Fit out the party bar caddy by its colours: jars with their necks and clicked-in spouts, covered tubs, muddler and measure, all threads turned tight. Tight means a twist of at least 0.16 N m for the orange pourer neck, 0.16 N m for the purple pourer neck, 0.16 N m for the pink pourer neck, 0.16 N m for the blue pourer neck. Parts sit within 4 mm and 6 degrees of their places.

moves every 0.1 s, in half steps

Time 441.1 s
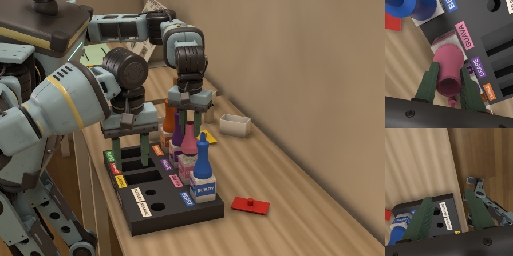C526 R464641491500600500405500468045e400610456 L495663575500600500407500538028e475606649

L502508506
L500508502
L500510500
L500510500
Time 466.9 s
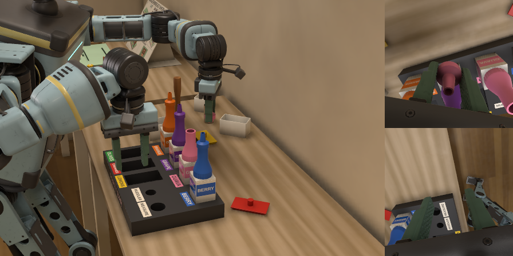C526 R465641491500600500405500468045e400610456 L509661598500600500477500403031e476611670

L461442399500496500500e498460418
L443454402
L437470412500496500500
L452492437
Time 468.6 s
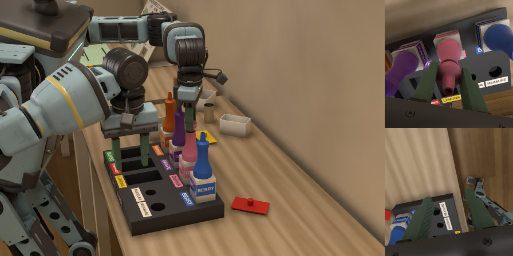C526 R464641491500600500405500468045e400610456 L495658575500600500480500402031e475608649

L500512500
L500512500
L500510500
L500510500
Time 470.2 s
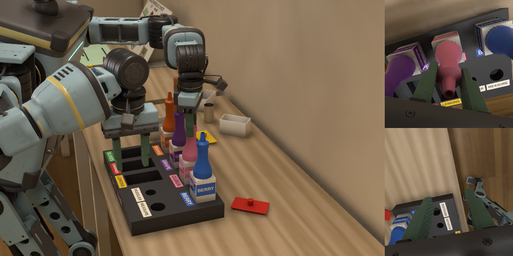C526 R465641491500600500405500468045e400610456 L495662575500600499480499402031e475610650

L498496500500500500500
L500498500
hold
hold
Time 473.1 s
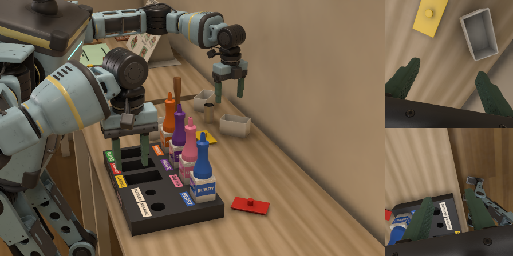C526 R464641491500600500405500468045e400610456 L529672657499600501580500560079e468612702

L537562589502422498500
L532572575500426498500
L522568553500442500500
L509554526500466500500
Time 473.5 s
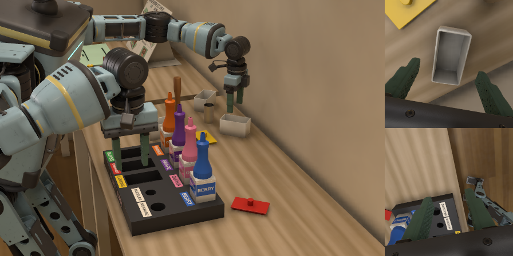C526 R465641491500600500405500468045e400610456 L535686672499600500543500590079e466620704

L502532506502486498500
L500514500
L500502498500500500500
hold
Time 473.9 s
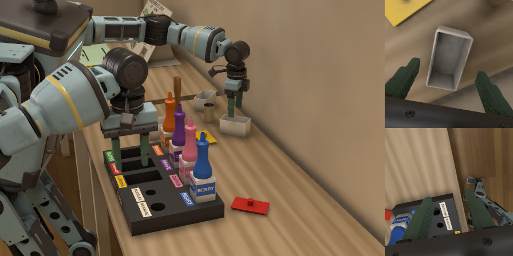C526 R464641491500600500405500468045e400610456 L535689672499600501539500592079e466622703

hold
L502508498
L502518498
L502532498
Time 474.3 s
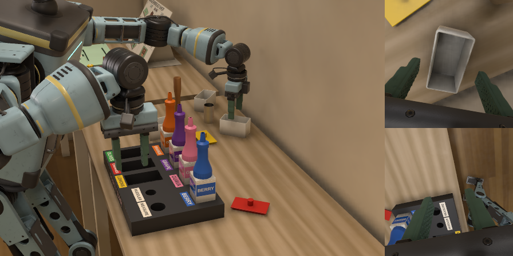C526 R464641491500600500405500468045e400610456 L535692672499600501539500592079e467623702

L502542498498502498500e502514492
L502540498
L502528500
L500518500
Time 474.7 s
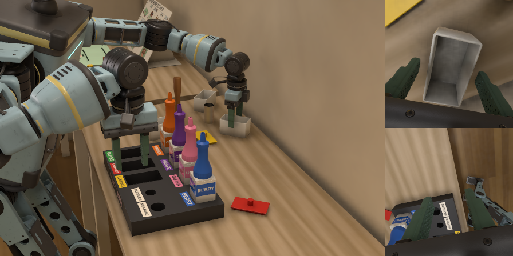C526 R464641491500600500405500468045e400610456 L536700671500600500540500592079e467626701

hold
hold
L498500500500500500473
hold
L500500500
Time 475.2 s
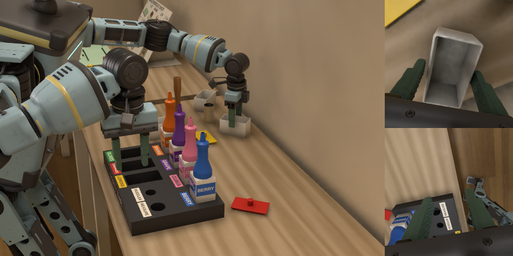C526 R464641491500600500405500468045e400610456 L536700671500600500540500592058e467627701

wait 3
L500500500500500500496
hold
hold
L494480498
L484462496500502500500
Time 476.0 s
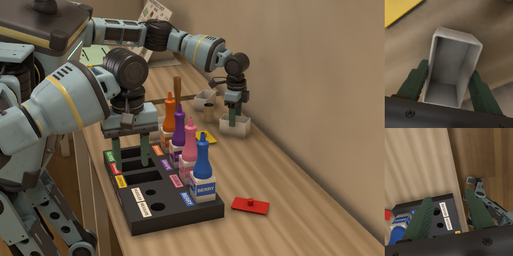C526 R465641491500600500405500468045e400610456 L535699671500600500540500592055e466626701

L456452495500520500500
L424454492500540502500
L404454489500554502500e456470573
L388460485500564502500e450470571
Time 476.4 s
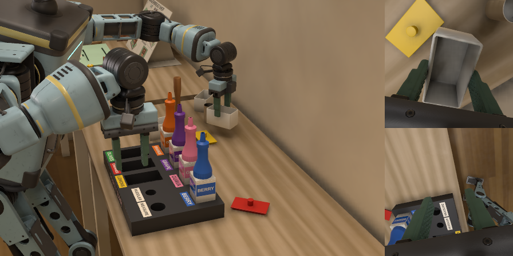C526 R465641491500600500405500468045e400610456 L521688669500600500562500578055e459620714

L380466485500570502500e448478565
L377464483500572502500e448480557
L375466481500572502500e451484547
L379464477500572502500e457484539
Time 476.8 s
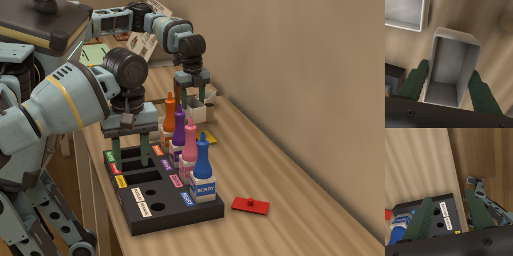C526 R464641491500600501405500468045e400610456 L497681666501600500591499542055e448616727

L381466469500572504500e471486527
L385468457500572504500e486488512
L396470437500572502500e514490490
L408470417500574502500e545488463
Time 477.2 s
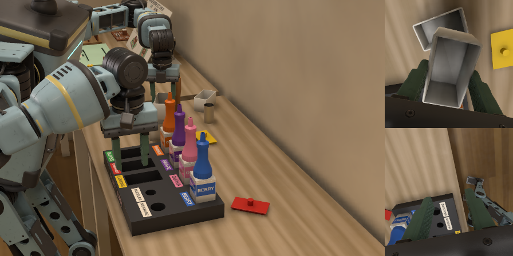C526 R464640491500600500405500468045e400610456 L469673657500600500599500483055e446613729

L425478400500572502500e572492432
L443484386500572502500e589492401
L451496379500572502500e591498381
L453508379498572500500e578506370
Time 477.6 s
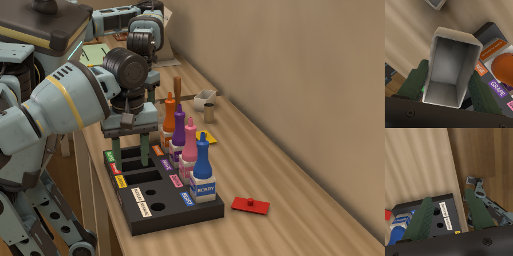C526 R465641491500600500405500468045e400610456 L456670633500600501575501434055e463611709

L457534393498570500500e561522378
L464562413498566500500e541540395
L476568447500550500500e520544433
L491558478500530500500e505536472
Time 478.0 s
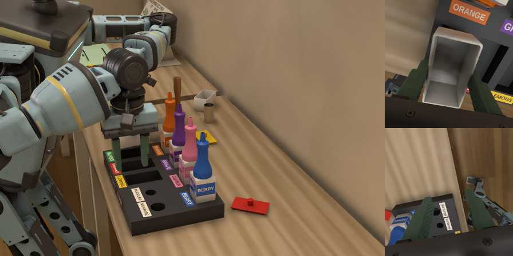C526 R464641491500600500405500468045e400610456 L448679616500600501540501408055e473618687

L500536496498512500500e498520496
L500516500
L500502500500500500500
hold
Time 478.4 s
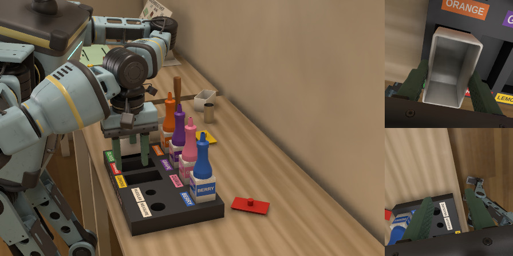C526 R464641491500600500405500468045e400610456 L448685614500600500531500405055e473621686

hold
L500500504
L498502506500502500500
L498506506
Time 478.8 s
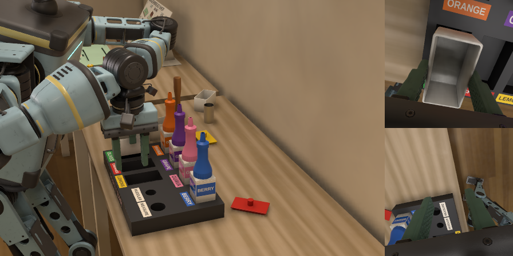C526 R465641491500600500405500468045e400610456 L447686615500600500531500405055e473621687

L498510502
L500510500
L500510500
L500510500
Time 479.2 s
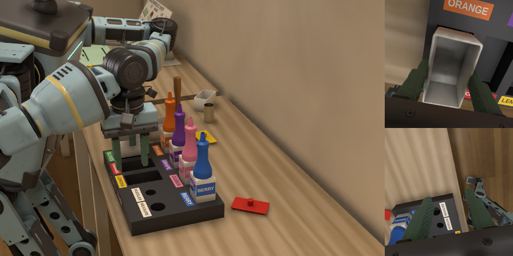C526 R464641491500600500405500468045e400610456 L447688615500600500530500405055e473623687

L500510500
L500510500
L500510500
L500508500
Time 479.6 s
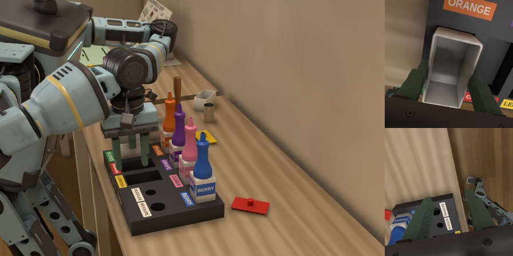C526 R464641491500600500405500468045e400610456 L447690615500600500530500405055e472624687

hold
hold
L500512500
L500524500
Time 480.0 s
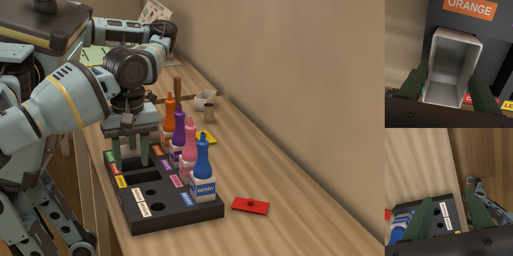C526 R464641491500600500405500468045e400610456 L447692615500600500530500405055e472625687

L500530500
L500526500
L500516500
L500506500500500500510
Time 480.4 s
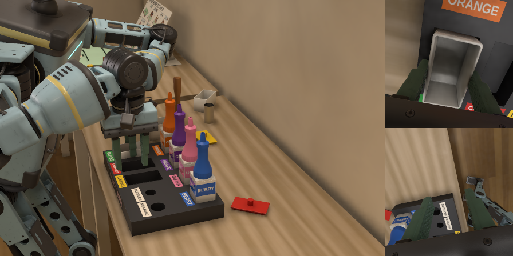C526 R465641491500600500405500468045e400610456 L447697615500600500530500405055e472628687

hold
hold
hold
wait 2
L500478502
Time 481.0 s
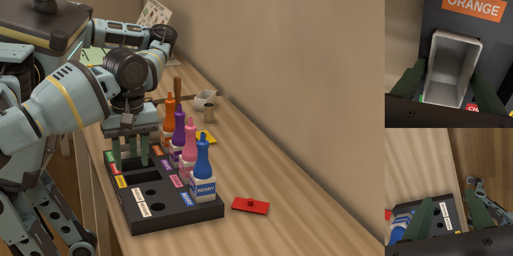C526 R464641491500600500405500468045e400610456 L447697615500600500530500405065e472628687

L502454504
L506424516498498500500
L513408534500496500514
L526424567500494500500
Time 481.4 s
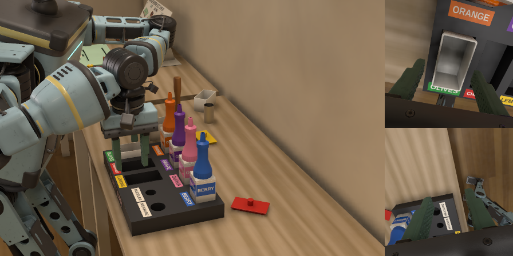C526 R465641491500600500405500468045e400610456 L449682619500600500532500405073e471619692

L537454597500492500500
L541484617500492502500
L543502621500492502500e412488627
L543512619502490500500e407494609
